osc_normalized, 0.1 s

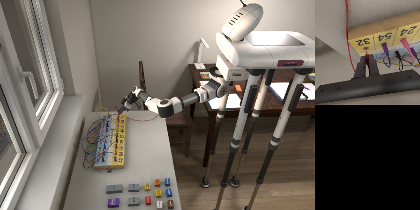R 865 -196 843, 62 -2 -78, 2 100 0, 11. Base. Camera 735 1275 1907, -8 -82 -56, -100 8 2

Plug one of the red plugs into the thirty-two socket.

[-0.001, -0.002, -0.014, -0.005, -0.014, 0.000, 1.00, 0.000, 0.000, 0.000]
